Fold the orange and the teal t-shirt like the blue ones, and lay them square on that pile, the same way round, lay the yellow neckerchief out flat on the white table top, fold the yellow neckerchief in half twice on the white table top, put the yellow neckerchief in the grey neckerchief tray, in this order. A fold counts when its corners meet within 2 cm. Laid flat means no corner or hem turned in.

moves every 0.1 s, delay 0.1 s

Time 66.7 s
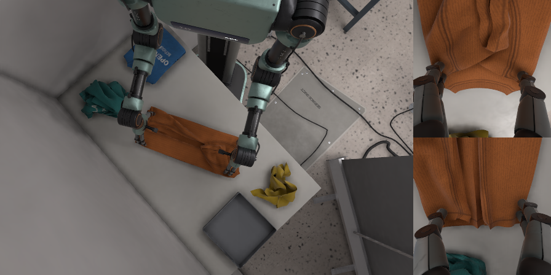C584 R437827294508600496468499405126t500427645i512571647m488571647e450758374 L533827263491600502532501595126t500575646i512426647m488426647e557756337

R498500485500491502500 L507502516500491502500t500499500m500502500
R499500485500491502500 L506501516500491502500
R499500485500491502500 L506501517500491503500
R500500485499491502500 L505502518500491503500
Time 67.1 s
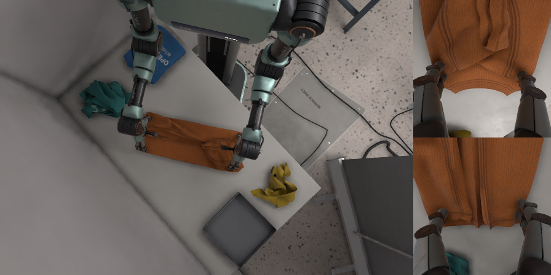C584 R436827288506600499480500402125t500428645i512571647m488571647e450757366 L535827269488599501520501598126t500574646i512426647m488427647e561757344

R500500485499491501500t500502501 L505502517500491503500
R501500485499492501500 L504501517500491503500m500501500
R501500485499492501500i500501499 L504501517500491503500
R501501485499491501500 L504502517499491503500
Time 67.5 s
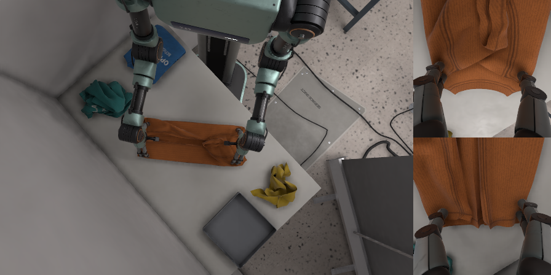C584 R436827281505600499492500400126t500428645i512571647m488571647e450756359 L537827275484599500508501600126t500574646i512426647m488426646e564757351

R501500485499491500500 L503502516499491504500m500501501
R502500486499492500500 L502502517499492504500
R503501486499492500500 L502502516499492504500
R503500486499492501500 L502502517499491504500m500501501
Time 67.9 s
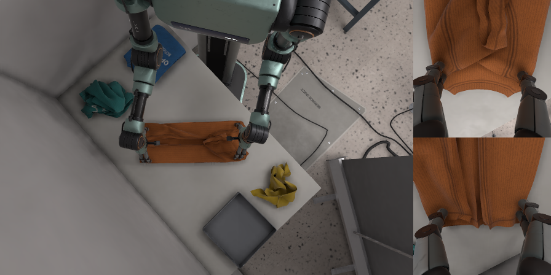C584 R436827275504600500505500400126t500428645i512571646m488571647e450754353 L538827281479598497496502600126t500574646i512426647m488426646e568757358

R503500486499492501500 L501502516499491504500
R504500486499492500500 L500502516499492504500t500499501
R505500486499492500500 L500502516498492504500
R505500487499492500500 L500502517498492504500m500503501
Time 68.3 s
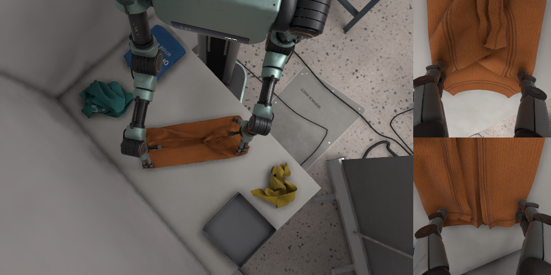C584 R438827269504600500516500401126t500428645i512571646m488571647e451752346 L538827287474596494484502599126t500574646i512426647m488425646e571755366

R505500487499492500500 L500503517498492504500
R505500487499492500500t500503501 L499503516498492504500
R506500487499492500500 L499503516498492505500
R506500487499492500500 L498503516497492505500
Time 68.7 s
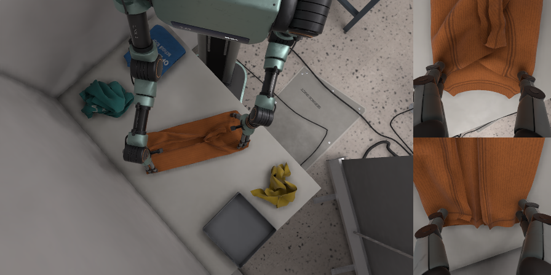C584 R440827264503600501528500404126t500428645i512571646m488571647e451749340 L537827293469595489473503596126t500575646i512426647m488426647e573753374

R506500487499492500500 L498503516497492504500t500499500
R507500488499492500500 L497503516497492504500
R507500488499492499500i500500501 L496503516497492504500
R508500488499493499500 L496503516497492504500m500503500
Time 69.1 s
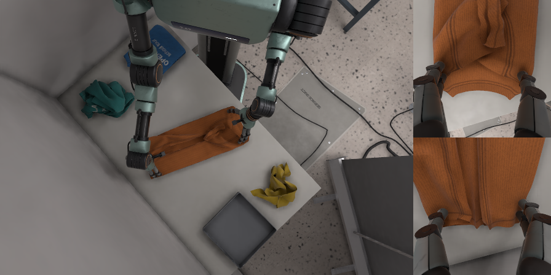C584 R443827258503600501538500408126t500428646i512571646m488571647e452746334 L536827298465592482462503593126t500574646i512426647m488426647e574750381

R508500488499493500500 L496503515497492504500
R508501489499492500500i500499500 L496503515496492505500
R508500489499492500500 L496503514496492505500t500501500
R507500491499494499500 L496503513497494503500t500500501
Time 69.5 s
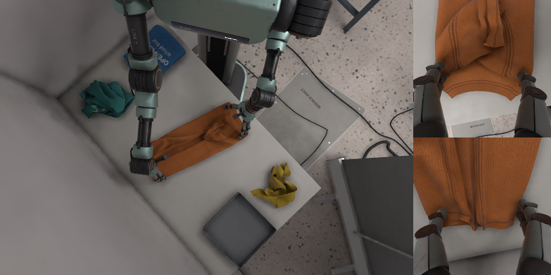C584 R446827254503600502548500412126t500428645i512571647m488571647e452742327 L534827304461589475452503588126t500574646i512426647m488427646e574746389

R505500493499496499500 L497503510497496502500t500499500m500501501
R503501497 L498503506498497501500t500499500
R501500499499499500500 L499503504
Rt500503501
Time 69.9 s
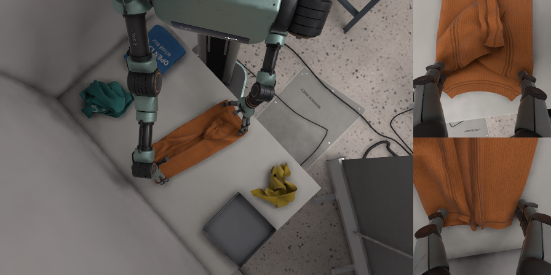C584 R448827251503600502553500415126t500428645i512571647m488571647e452738323 L533827306459587471447503585126t500575645i512426647m488426646e573743393

hold
Lt500499501m500502502
R500499501 L500501502
R500496501 L500498502t500498501
R500491501 L500493501
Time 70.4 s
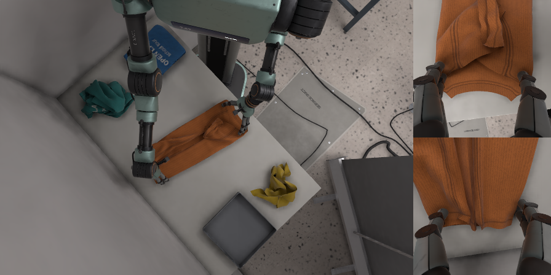C584 R448827251503600502553500415125t500429646i512571647m488571647e452738323 L533827306459587471447504585126t500574646i512426647m488426647e573743394

R500485501 L500486501
R500480501t500499500 L500481501t500501500m500500499
R500479502t500498499 L500480502m500499499
R500482501 L500483501t500502499
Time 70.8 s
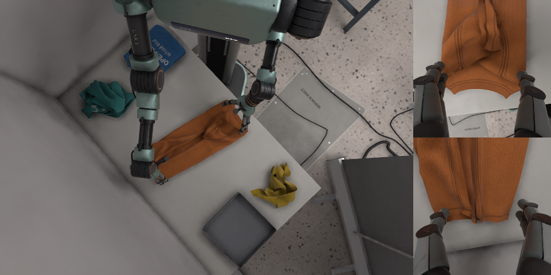C584 R448821251503600501553499415124t500430646i512571647m488571647e454741326 L533821307460587470447504585126t500574646i512426647m488428648e572741396

R500487501 L500487500
R500492500t500499500 L500492500
hold
hold
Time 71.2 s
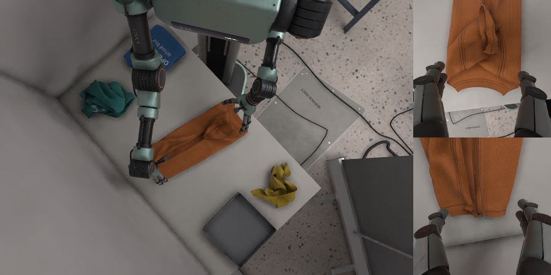C584 R448816251503600501553499415126t500428645i512571647m488571647e455742328 L533817307460587470447504585126t500575645i512426647m488427647e571740398

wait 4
R500499501 L499500501
hold
hold
hold
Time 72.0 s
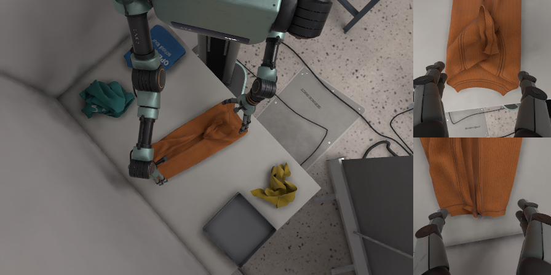C584 R448816251503600501553499415126t500428646i512571647m488571647e455742328 L533817307460587470447504585126t500575645i512426647m488427647e571740398

B500502498
B500507490
B500515478
B499523466
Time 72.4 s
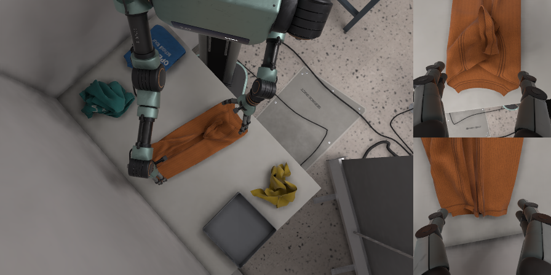C584 R447817252504600501551499414126t500428646i512571647m488571647e455742328 L533817306460587471448505586126t500575645i512426647m488427647e572740397

B499530456
B500537446
B501543436
B501547429
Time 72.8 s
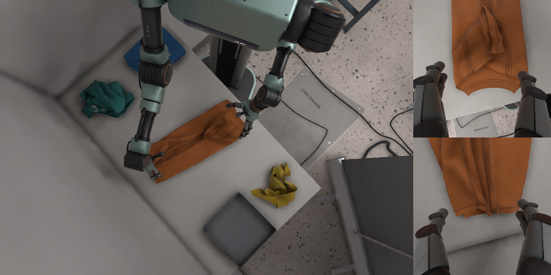C584 R443816259504600500539499408126t500428646i512571647m488571647e461742333 L536817301456587477460505592126t500575645i512426647m488427647e585740387

B501551422
B502554419
B502556417
B501556418
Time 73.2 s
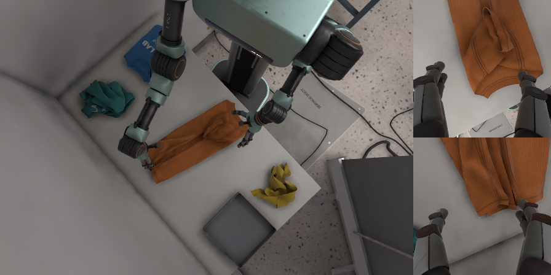C584 R438816271504600499518499402126t500428646i512571647m488571647e471742339 L538817292452587487482505598126t500575645i512426647m488427647e604740365

B500556418
B502555419
B502550427
B501544434
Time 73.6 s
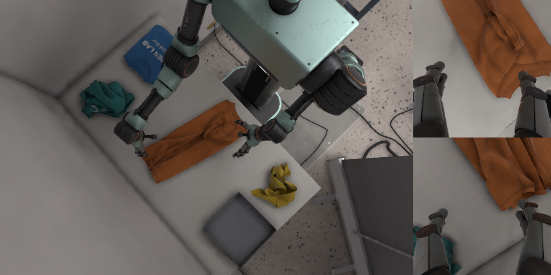C584 R435817283504600499495499400126t500428646i512571647m488571647e486742343 L537817281451587498504504600126t500575645i512426647m488427647e623740337

L504500502 B500538441
B500532450
B501524462
B501517473
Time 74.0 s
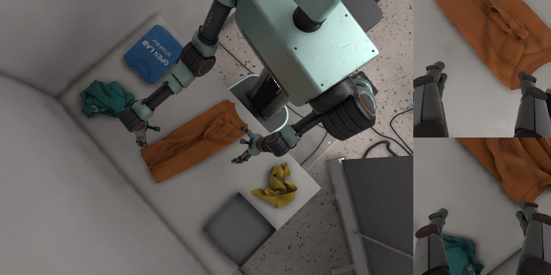C584 R438816293503600498479499402126t500428646i512571647m488571647e498743344 L538816274450587506520504598126t500575645i512426647m488427647e630739315

B500510484
hold
hold
hold
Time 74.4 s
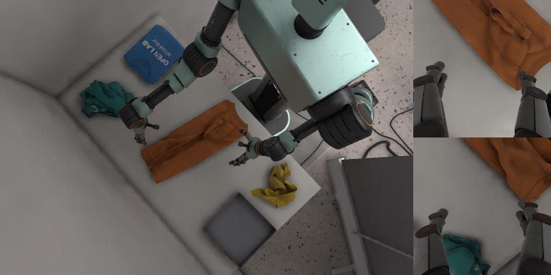C584 R438816296503600498475499403126t500428646i512571647m488571647e501743344 L537817273451587509524504597126t500575645i512426647m488427647e632739307

hold
hold
hold
hold
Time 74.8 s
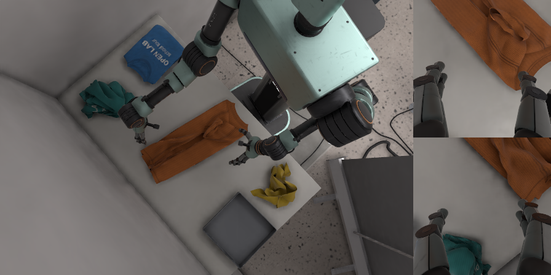C584 R438816296503600498475499403126t500428646i512571647m488571647e501743344 L537816273451587508524504597126t500575645i512426647m488427647e632739307

R503499501
hold
hold
hold
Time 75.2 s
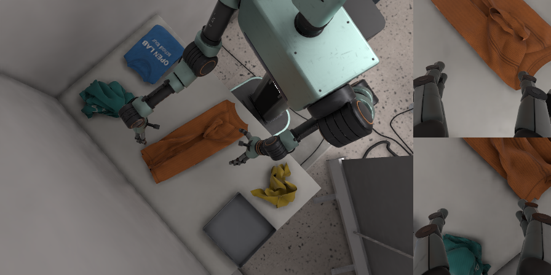C584 R438816296503600498475499403126t500428646i512571647m488571647e501743344 L537816273451587508524504597126t500575645i512426647m488427647e632739307

R502499500 B499500507
B497499516
B497499520
hold
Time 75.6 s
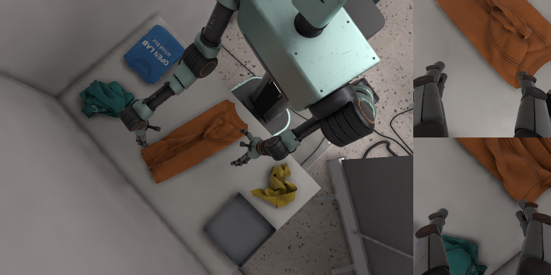C584 R439816292503600498478499402126t500428646i512571647m488571647e501743343 L539817272451587507521504598126t500575645i512426647m488427647e633739309

hold
hold
hold
hold
